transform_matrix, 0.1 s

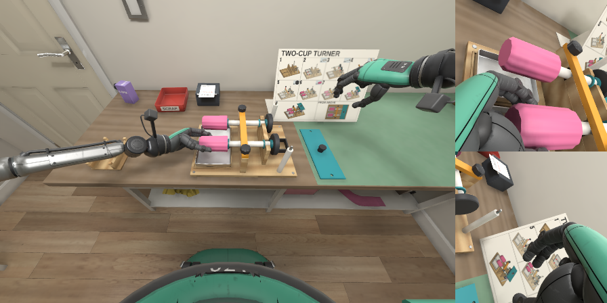R 521 -348 244, 41 -7 -91, 68 69 25, 41, tips 15 19 124, 24 75 126, 6 75 126, -10 40 66, -22 39 60. L 476 68 96, -9 -94 -34, -97 0 26, 47, tips 11 -15 124, 23 -77 125, 6 -76 125, -10 -43 56, -22 -41 51. Base. Head 0 46. Camera 123 6 494, 62 0 -78, 0 -100 0
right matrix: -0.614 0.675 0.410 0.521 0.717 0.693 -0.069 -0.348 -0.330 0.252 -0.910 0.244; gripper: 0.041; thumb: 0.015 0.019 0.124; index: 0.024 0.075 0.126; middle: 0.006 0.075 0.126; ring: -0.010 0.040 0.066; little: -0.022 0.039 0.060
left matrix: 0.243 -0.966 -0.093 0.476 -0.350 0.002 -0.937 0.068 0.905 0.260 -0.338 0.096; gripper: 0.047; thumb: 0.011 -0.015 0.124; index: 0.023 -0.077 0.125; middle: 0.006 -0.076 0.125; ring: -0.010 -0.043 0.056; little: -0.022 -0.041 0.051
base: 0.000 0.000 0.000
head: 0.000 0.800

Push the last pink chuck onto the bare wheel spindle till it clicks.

right matrix: -0.614 0.675 0.410 0.521 0.719 0.692 -0.064 -0.352 -0.327 0.255 -0.910 0.243; index: 0.024 0.074 0.125; little: -0.021 0.039 0.060
left matrix: 0.238 -0.966 -0.105 0.473 -0.350 0.016 -0.937 0.059 0.906 0.260 -0.334 0.095; gripper: 0.033; thumb: 0.018 -0.052 0.114; index: 0.021 -0.060 0.121; middle: 0.006 -0.059 0.120; little: -0.021 -0.041 0.051
base: 0.000 0.000 -0.001
